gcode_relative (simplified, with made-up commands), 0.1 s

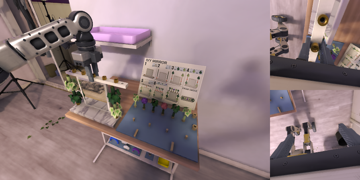R 388 -300 413, 0 0 -100, 0 -100 0, 110. L 465 356 279, 0 0 -100, 100 -5 0, 22. Base. Head 21 35. Camera 122 32 517, 77 29 -57, 36 -93 0

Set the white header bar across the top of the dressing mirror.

T2 G91 G1 X7.6 Y16.9 Z1.1 A-0.2 B0.2 C0.3 S16.6
